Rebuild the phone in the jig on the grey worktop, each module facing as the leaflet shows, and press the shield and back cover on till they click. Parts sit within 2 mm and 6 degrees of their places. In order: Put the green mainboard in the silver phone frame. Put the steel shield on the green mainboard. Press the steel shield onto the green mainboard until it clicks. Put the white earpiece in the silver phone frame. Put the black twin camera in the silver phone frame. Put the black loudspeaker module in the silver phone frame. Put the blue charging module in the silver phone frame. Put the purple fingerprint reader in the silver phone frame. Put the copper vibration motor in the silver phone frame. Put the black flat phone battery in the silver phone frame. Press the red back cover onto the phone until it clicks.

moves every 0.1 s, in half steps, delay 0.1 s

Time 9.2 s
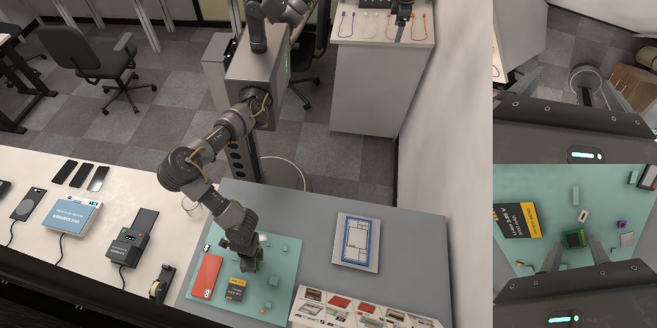C554 R468777335500600500509500600049e432667367 L632710548500600500474500403110e580638584

R500510500
R500504500
hold
hold
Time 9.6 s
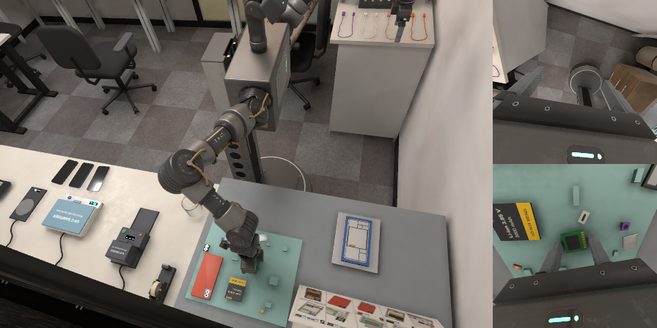C554 R468779335500600500509500600049e433669366 L632710548500600500474500403110e580638584

R500500500500500500488
hold
hold
hold
hold
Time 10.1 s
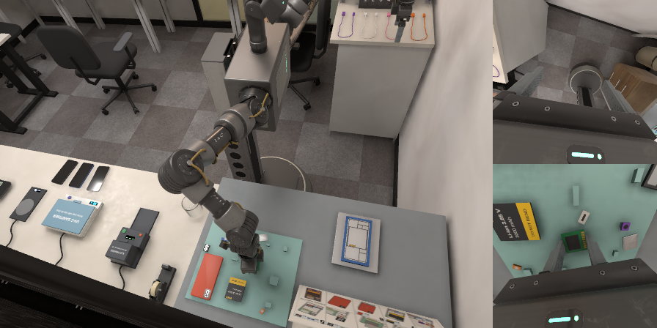C554 R468779335500600500509500600040e433669366 L632710548500600500474500403110e580638584

hold
R500490500
R502480501
R513470502499502502500
R528466505
R550466505500502500500
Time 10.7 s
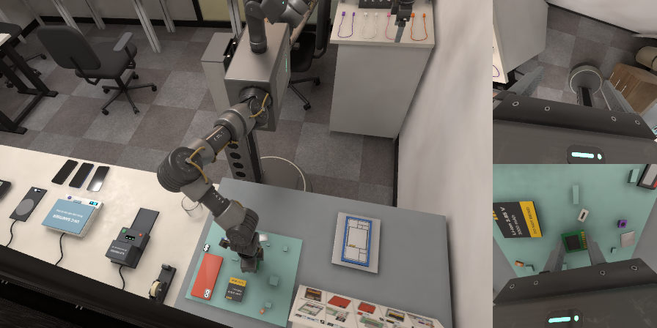C554 R469775335500600500509500600040e432667367 L631710548500600500474500403110e580638584

R566470506501504498500
R585478506500506500500
R599486507500506500500
R608494508500506500500
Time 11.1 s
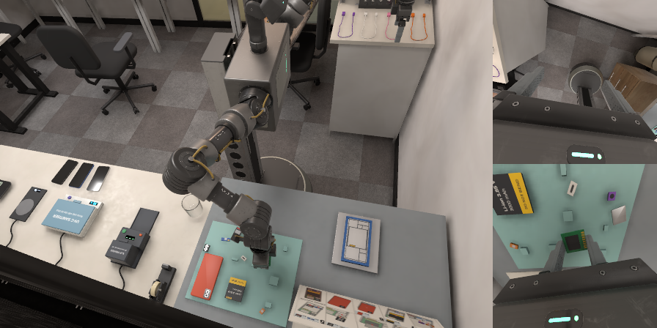C554 R482769336500600500512500599040e437667364 L632710548500600500474500403110e580638584

R608498508500508500500e564548459
R605500508500508500500e575538464
R603502509500506500500e577536468
R591500508500504500500e567542473
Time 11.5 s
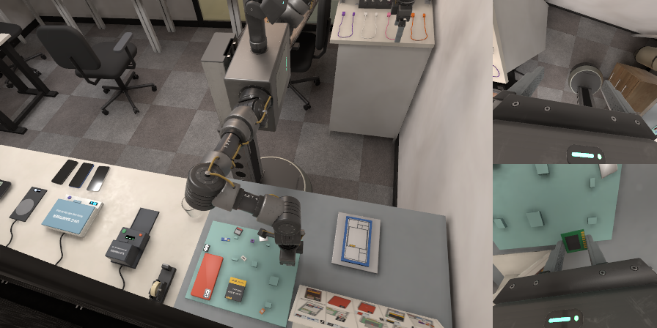C554 R506768337499600500518500598040e454678355 L632710548500600500474500403110e580638584

R576498505498504499500e557534480
R565498503499506497500e560494492
R572498505499506497500e582450504
R588496506501504498500e605432513
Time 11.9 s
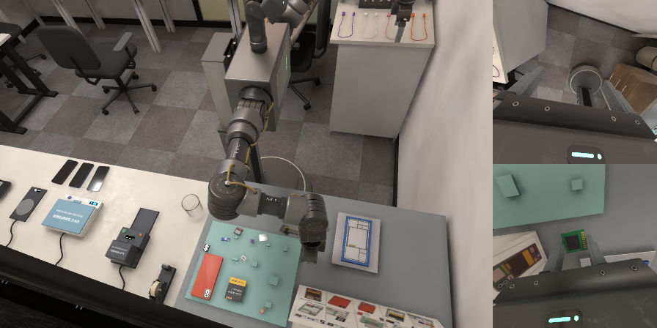C554 R520769338499600500521500598040e467677352 L632710547500600500474500403110e580638584

R604498510500504500500
R611498510499506497500
R605504508499506497500
R591508508499506497500
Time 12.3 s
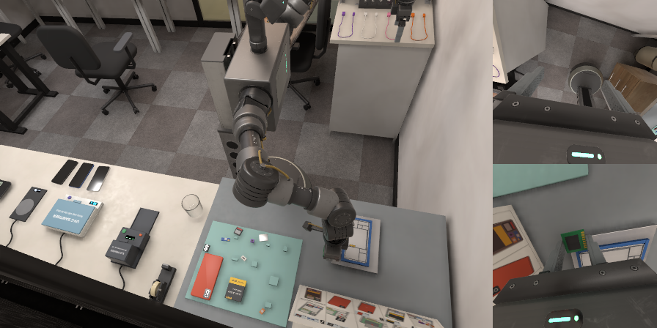C554 R538769340499600500525501597040e486670355 L632710548500600500474500403110e580638584

R572514508501504498500
R554514505
R535514502
R517514500498502499500
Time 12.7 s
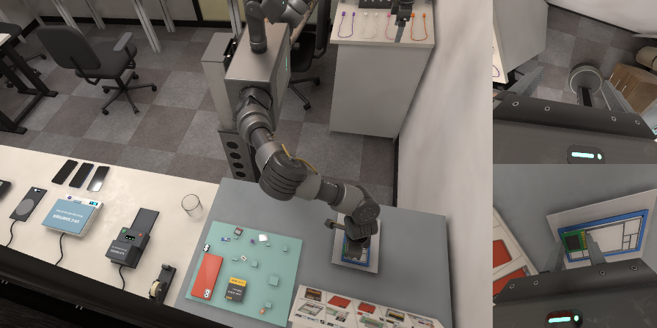C554 R554772341499600500528500596040e503670358 L632710548500600500474500403110e580638584

R506512499
hold
hold
hold
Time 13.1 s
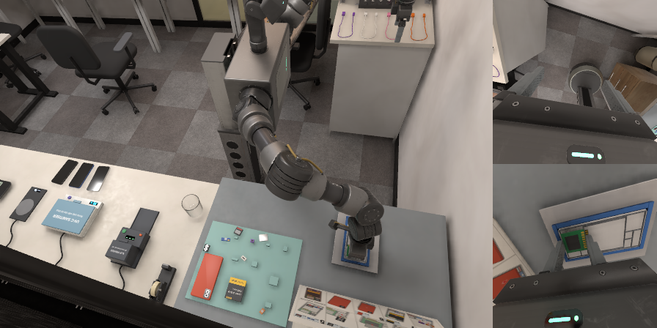C554 R555774341500600500529500596040e504671358 L632710548500600500474500403110e580638584

hold
hold
R498502499
R498504499
R498506499
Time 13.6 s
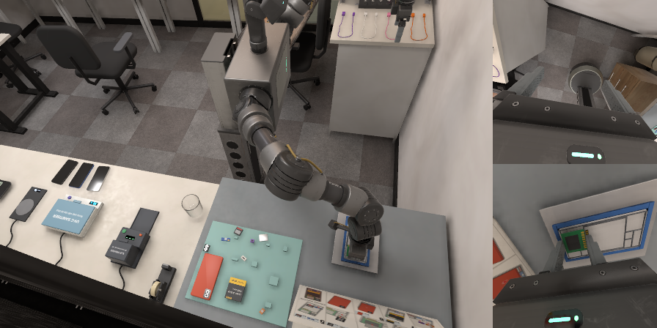C554 R555774340500600500528500596040e504671358 L632710548500600500474500403110e580638584

R498506499500498500500
R500508500
R499508502
hold
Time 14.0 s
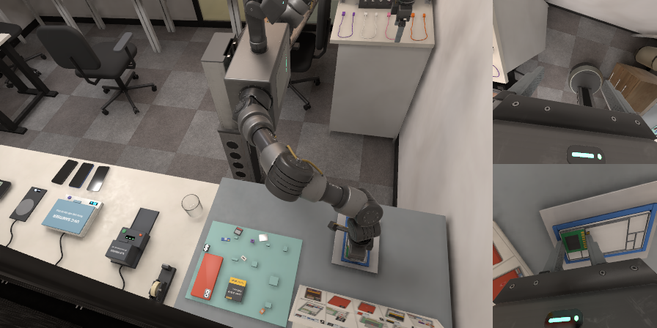C554 R555775340500600500528500596040e504672358 L632710548500600500474500403110e580638584

R500502500
hold
R500500500500500500510
R500500500500500500505
hold
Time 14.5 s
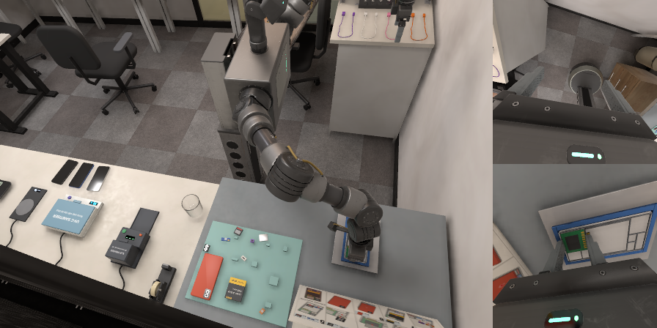C554 R555776340500600500528500596040e505673358 L632710548500600500474500403110e580638584

hold
hold
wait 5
R499490502
R496480502
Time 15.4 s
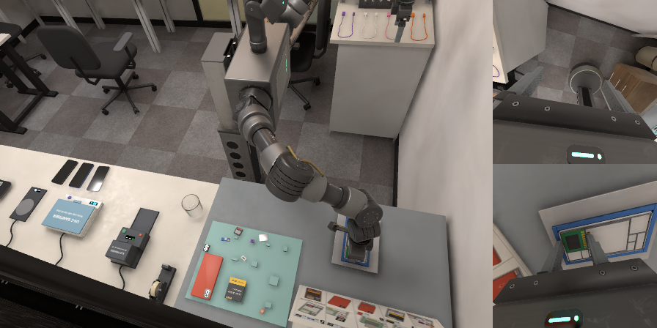C554 R555776340500600500528500596045e505673358 L632710548500600500474500403110e580638584

R485474504500490500500
R470474509500480500496
R451474513500466500500
R432476515500454500500
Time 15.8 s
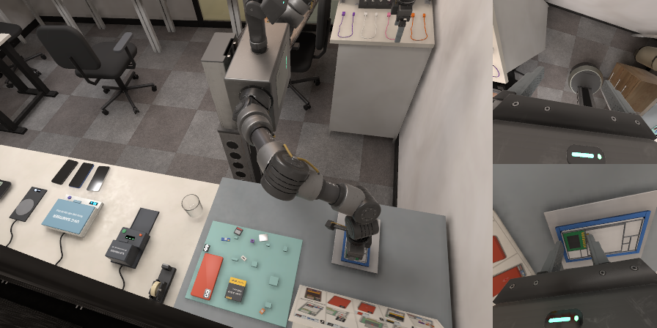C554 R552772341500600500521500598044e501670358 L632710548500600500474500403110e580638584

R412484520500440500500
R397494525502430501500
R390500527502424501500
R390500527501422503500
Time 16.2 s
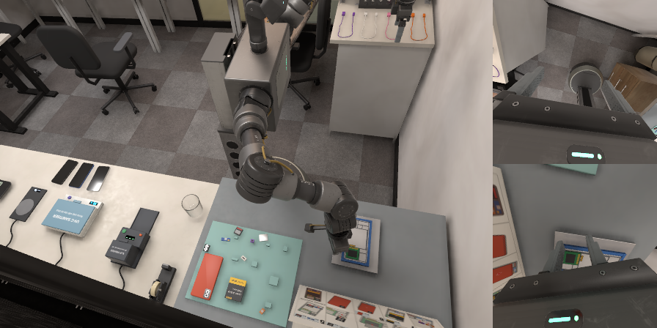C554 R536768345501600500483500598041e483668355 L632710548500600500474500403110e580638584

R393500527499424502500e394506503
R394500528499426502500e405486516
R392500528500426500500e415464530
R389500529501424503500
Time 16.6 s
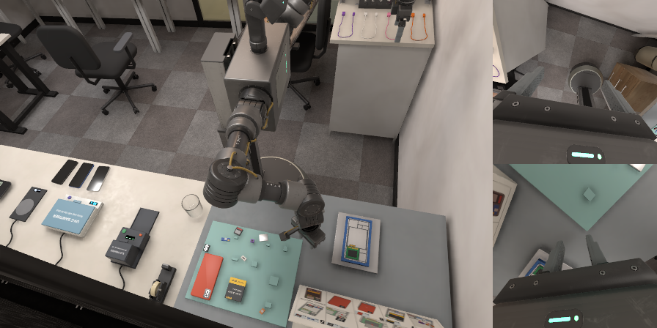C554 R515768351501600500435501576041e461669356 L632710548500600500474500403110e580638584

R388502526501424503500
R390508527501424503500
R402516523500432500500
R417522519500444500500
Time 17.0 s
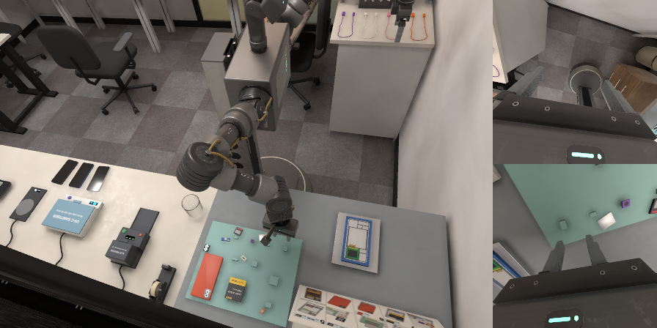C554 R493769357500600500405500532041e447659364 L632710548500600500474500403110e580638584

R437526515500456500500
R453528512502468501500
R477524506502482501500
R492518502
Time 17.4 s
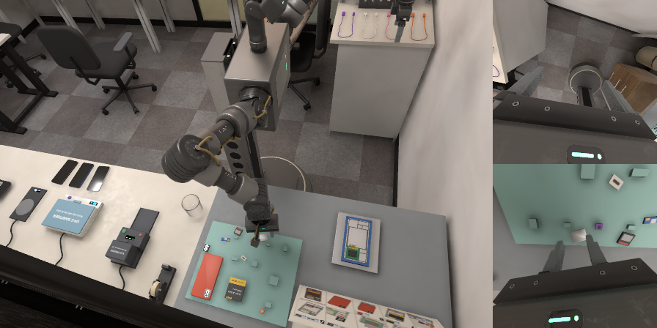C554 R479774360500600500400500500041e439657368 L631710548500600500474500403110e580638584

R500510500
R500504500
hold
hold
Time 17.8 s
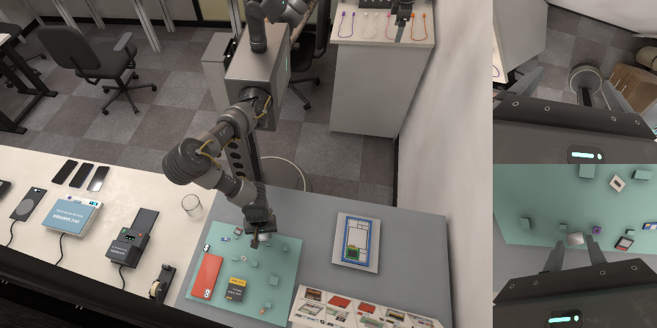C554 R478777360500600500400500497041e439659367 L632710548500600500474500403110e580638584

hold
R500508500
R500514500
R500516500
R498514499
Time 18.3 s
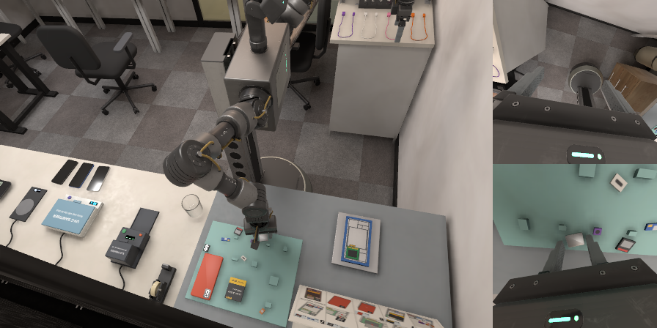C554 R478779361500600501400500497041e440661366 L632710548500600500474500403110e580638584

R498510499
R500506500
hold
hold
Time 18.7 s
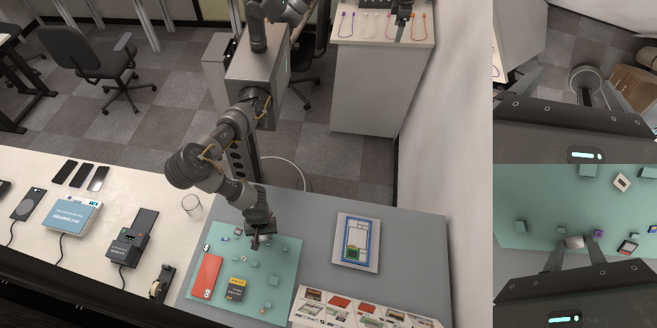C554 R478781360500600500400500497041e440662365 L632710548500600500474500403110e580638584

R499500502498500499480
hold
hold
hold
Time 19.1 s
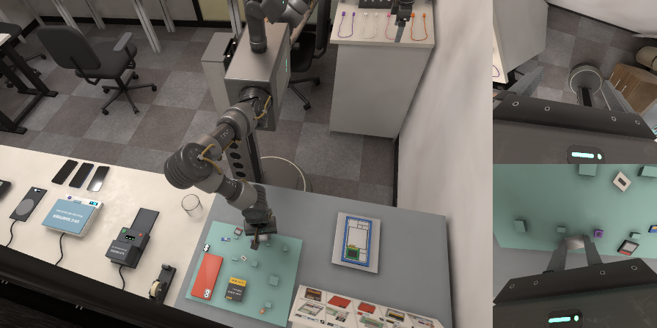C554 R478781361500600500400500497032e440662366 L632710548500600500474500403110e580638584

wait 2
R500490500
R503478499
R514468497500502500500
R529462493502504501500
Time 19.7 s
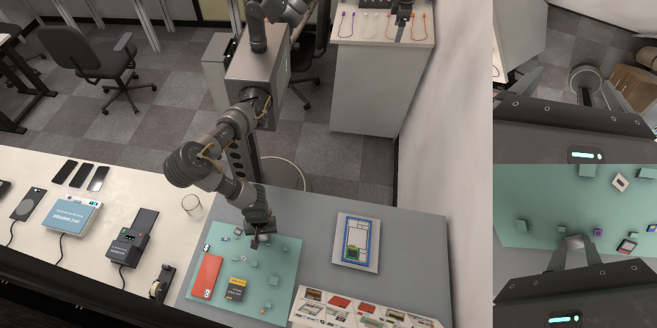C554 R478779360501600500400501497032e440660367 L632710548500600500474500403110e580638584

R549460487502506501500
R567462483500508500500
R588472477500510500500
R600482473500512500500
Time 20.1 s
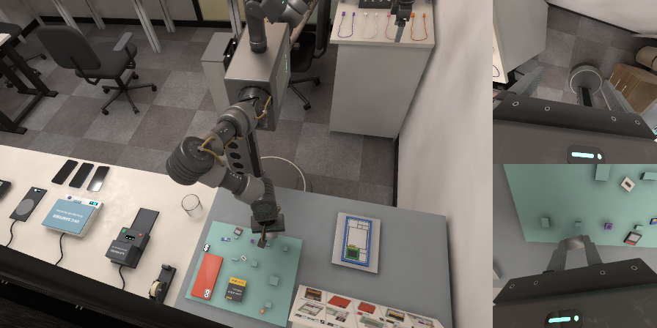C554 R487771358500600500400500501032e443658366 L632710548500600500474500403110e580638584

R608492472500512500500
R611498471500512500500
R608500472500512500500e578552463
R606498472498512499500e587532474
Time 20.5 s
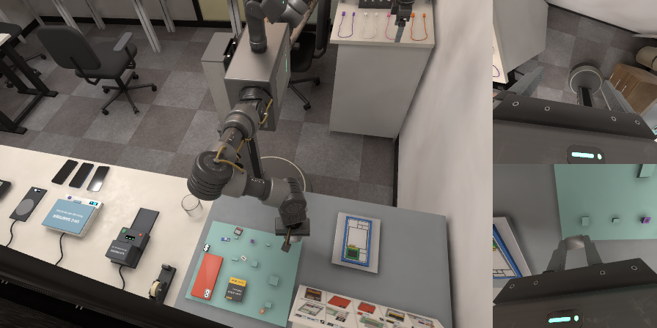C554 R510769352500600501401499510032e460669356 L632710548500600500474500403110e580638584

R604498474498512499500e598506487
R606498475498512499500
R609498474498512499500
R612498474499512497500
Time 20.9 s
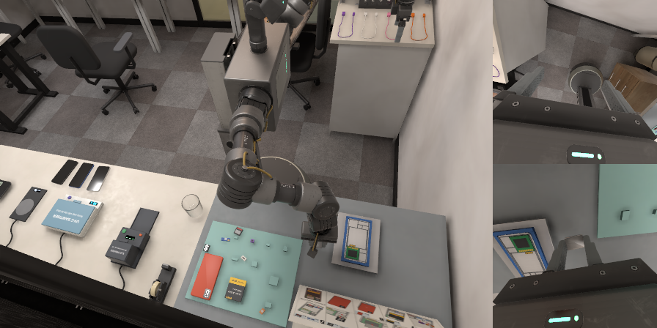C554 R528769347499600500402499518032e475669354 L631710548500600500474500403110e580638584

R600504476499510497500
R587512479499508497500
R566516484499506497500
R548516489
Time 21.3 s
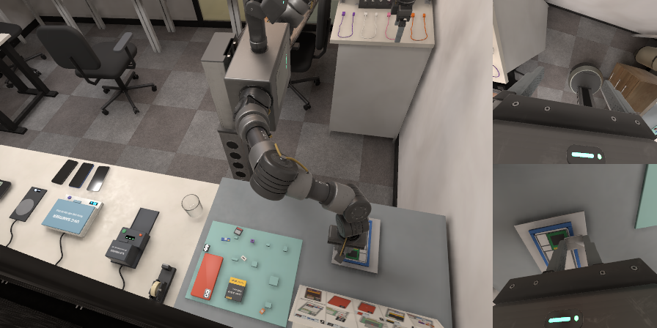C554 R550771341499600500404499526032e500668358 L632710548500600500474500403110e580638584

R529514493498502499500
R512514496
R501510498
hold
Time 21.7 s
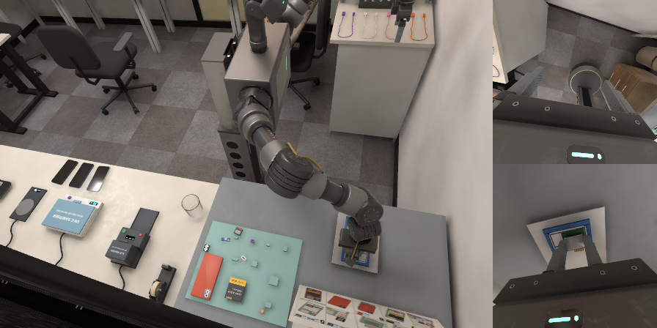C554 R555773340499600500404500528032e505670359 L632710548500600500474500403110e580638584

hold
hold
hold
R500500500498500499500
R500502500497500501500
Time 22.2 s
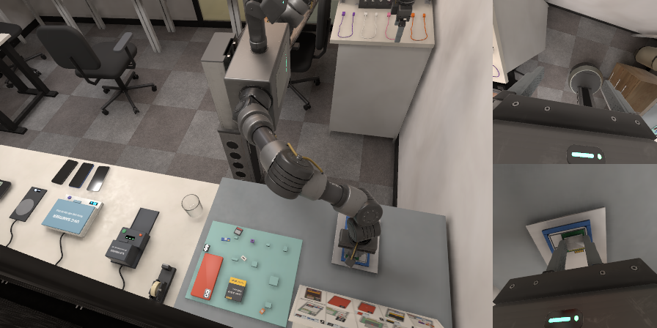C554 R555774340500600500404500528032e505670358 L632710548500600500474500403110e580638584

R499504502496502502500
R499506502494502501500
R500506500
R500506500
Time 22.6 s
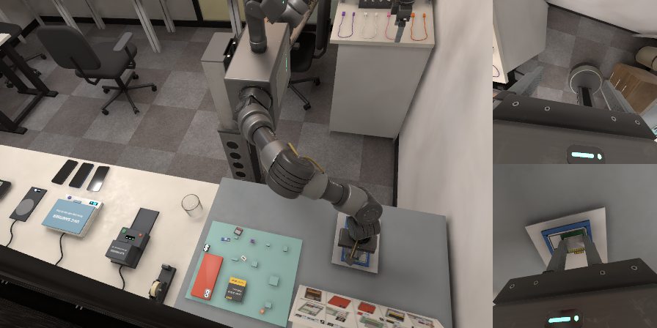C554 R554775340499600497404500528032e505670359 L632710548500600500474500403110e580638584

hold
R500502500
R500506500
R500512500
R500520500
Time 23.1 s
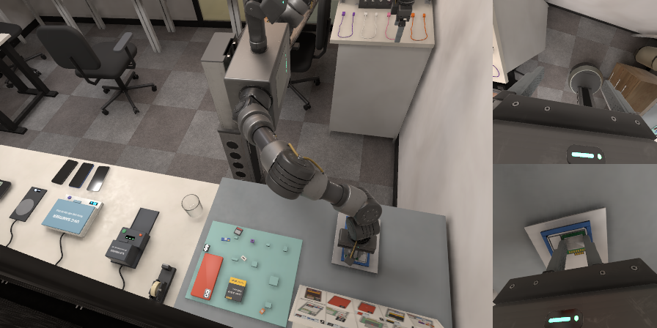C554 R554776340499600497404500528032e505671358 L632710548500600500474500403110e580638584

R500524500
R500526500
R498524499
R498518499
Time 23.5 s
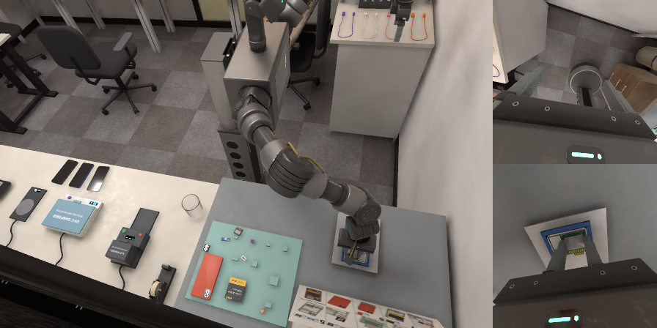C554 R554776340500600496404501529032e506671358 L631710548500600500474500403110e580638584

R498510499
R498502499
R498498499
R500498500
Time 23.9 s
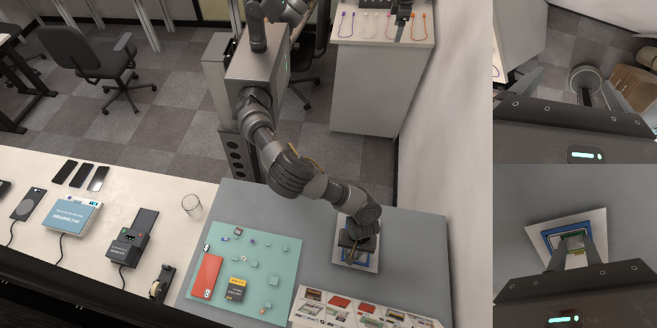C554 R554776340499600497404500528032e505671359 L631710548500600500474500403110e580638584

R500496500
hold
R500498500
hold
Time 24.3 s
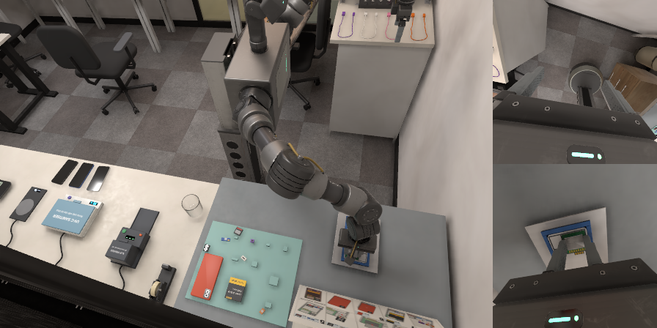C554 R555775340499600497404500528032e505670359 L632710548500600500474500403110e580638584

hold
R500500500499500502500
R499500502
hold
R499500502500502500500
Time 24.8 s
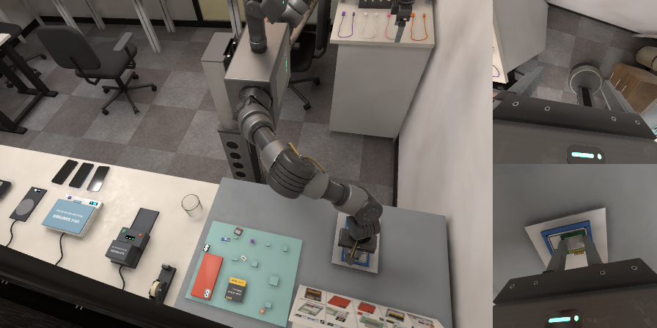C554 R554775340499600496404500528032e506670359 L632710548500600500474500403110e580638584

hold
R500502500
R500508500
R500514500
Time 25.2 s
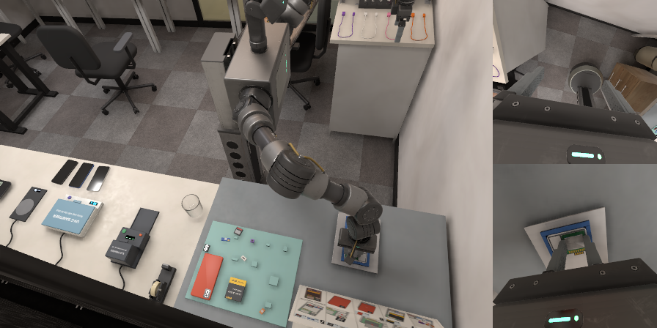C554 R554776340499600496404500529032e506670359 L632710548500600500474500403110e580638584

R500520500
R500528500
R500530500
R498528499
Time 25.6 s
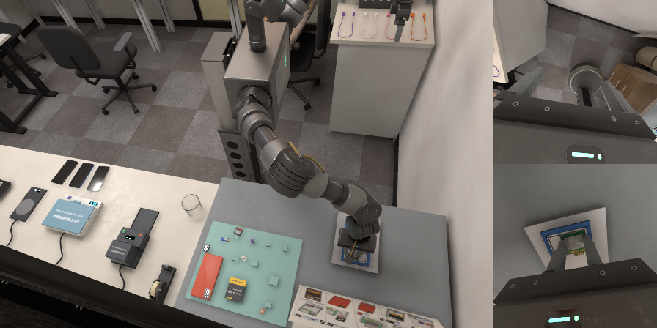C554 R554776340499600495404501529032e506671359 L631710548500600500474500403110e580638584

R498518499
R498508499
R498502499
R500496500
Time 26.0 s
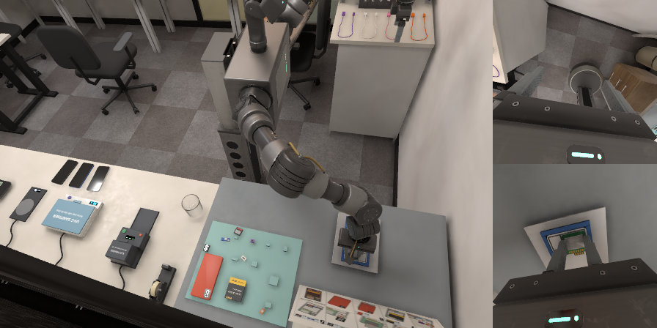C554 R554776340499600496404500529032e506671359 L631710548500600500474500403110e580638584

R500494500
hold
hold
hold
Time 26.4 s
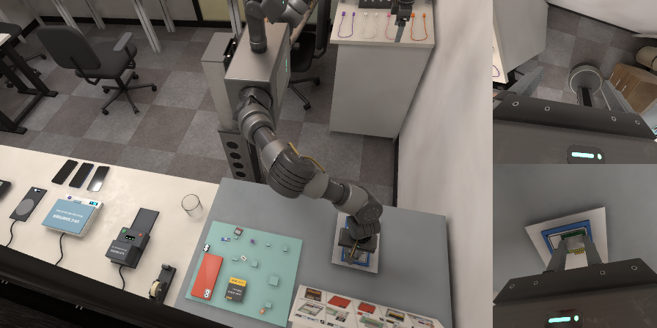C554 R554775340499600496404500529032e506670359 L632710548500600500474500403110e580638584

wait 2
R500502500
hold
R499500502500500500510
R500500500500500500506
hold
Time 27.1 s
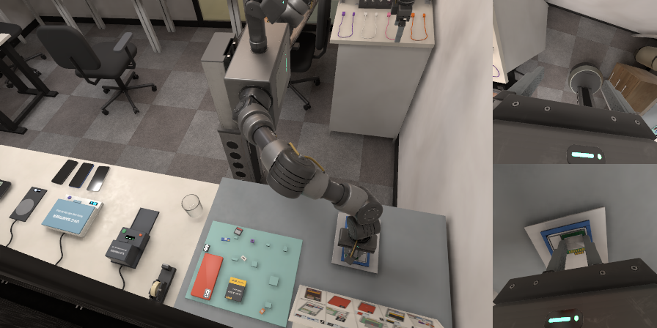C554 R554775340499600496404500529040e506670359 L632710548500600500474500403110e580638584

hold
hold
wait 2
R499498502504498498500
R500498500508498496500
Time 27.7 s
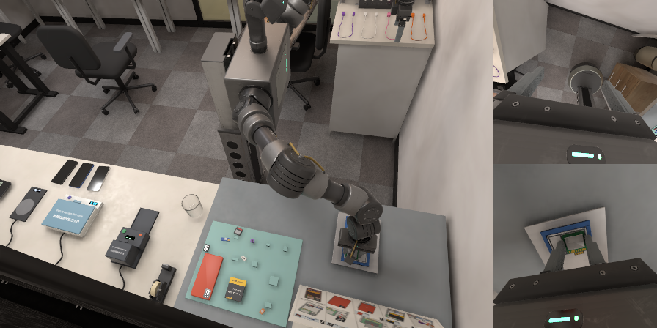C554 R554775340499600496404500529038e506670359 L632710548500600500474500403110e580638584

R498498499507498497500
hold
hold
hold
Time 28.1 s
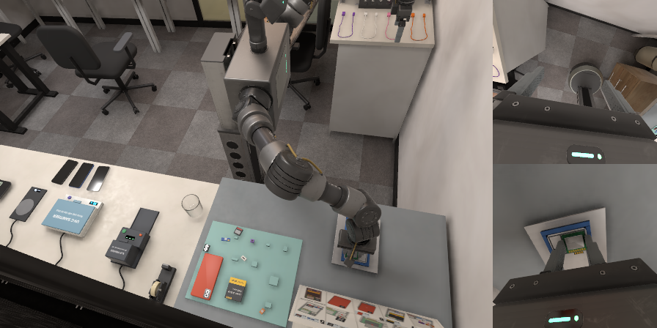C554 R554775340500600500404500528038e504671358 L631710548500600500474500403110e580638584

hold
hold
hold
R500494500
R500490500
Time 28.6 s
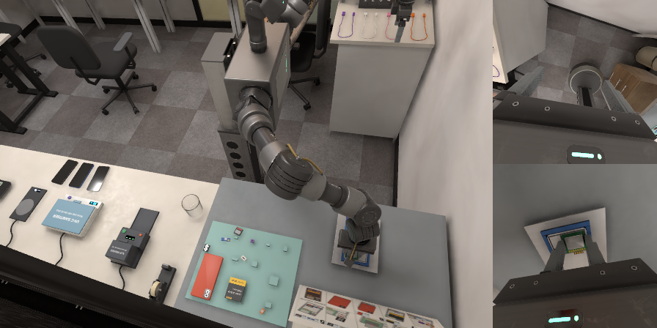C554 R554775340500600500404500528038e504671358 L632710548500600500474500403110e580638584

hold
R501496503
hold
R502500501500500500475
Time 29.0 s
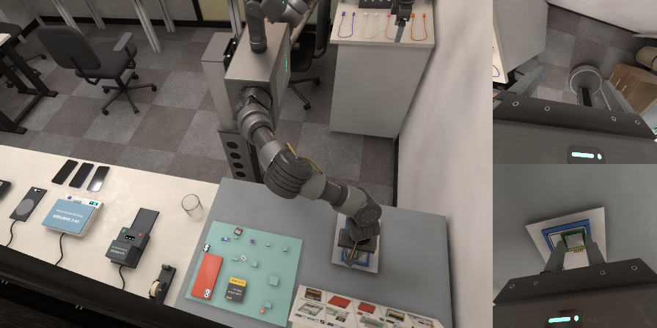C554 R554774340500600500404500528038e504670358 L632710548500600500474500403110e580638584

hold
hold
hold
hold
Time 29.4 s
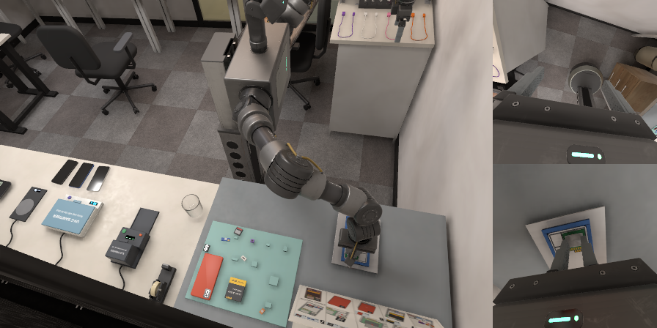C554 R555774340500600500404500528015e504670358 L632710548500600500474500403110e580638584

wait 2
R500504500
R500508500
R498510499
R498512499
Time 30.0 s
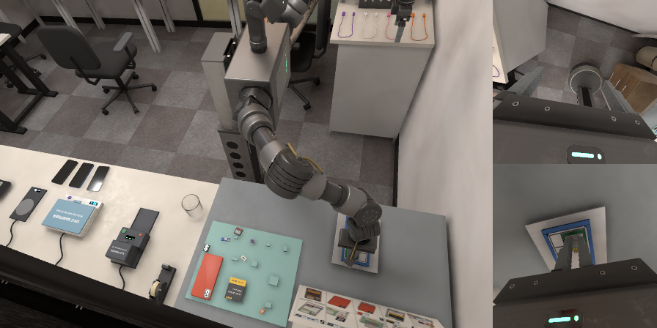C554 R555774340500600500404500528013e505670358 L632710548500600500474500403110e580638584

R497514501
R497518501
R498522499
R498522499
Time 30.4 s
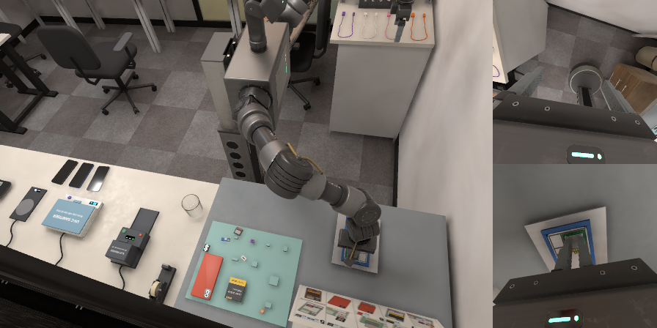C554 R555775340501600499404501528013e505671358 L631710548500600500474500403110e580638584

hold
R498518499
R497510501
R497502501
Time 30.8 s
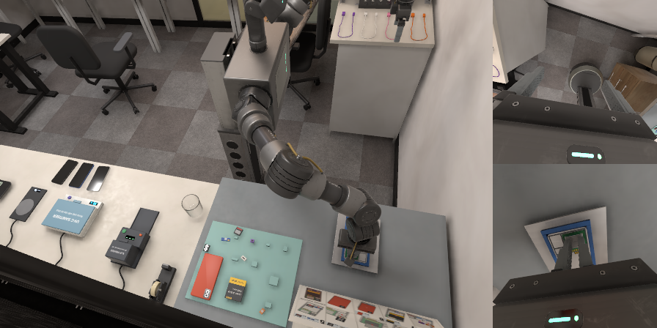C554 R555775340501600499404501528013e505671358 L631710548500600500474500403110e580638584

R497494501
R497488501
R500486500
R500492500500500500525
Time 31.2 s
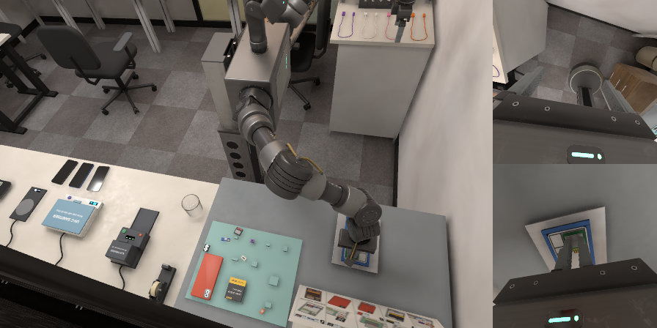C554 R554774340500600500404500528013e504670358 L632710548500600500474500403110e580638584

hold
R500500500
hold
hold
